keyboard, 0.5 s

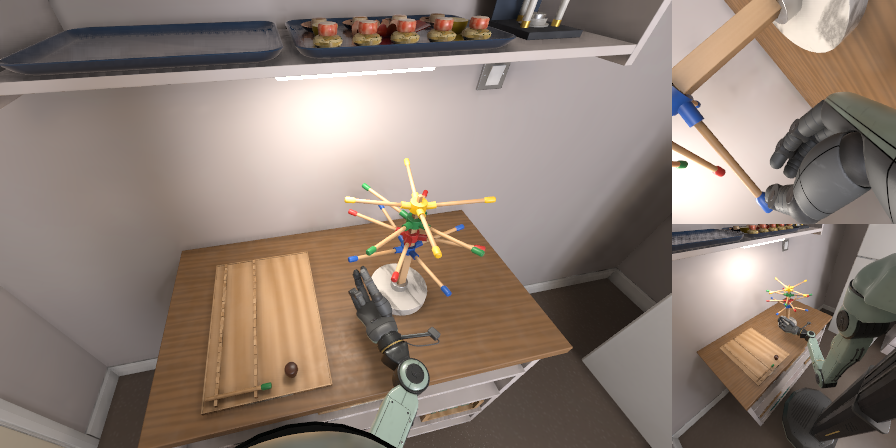R 72 634 480, -40 -68 62, -18 71 68, 17, tips 20 38 148, 30 74 150, 9 75 149, -14 48 80. Base. Head -11 43. Camera 821, 0 68 73, 100 0 0

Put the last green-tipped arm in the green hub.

> a72 f20 s33 k1 q9 l30 x3 thumb 1 1 0 index 1 0 0 ring 0 0 -1
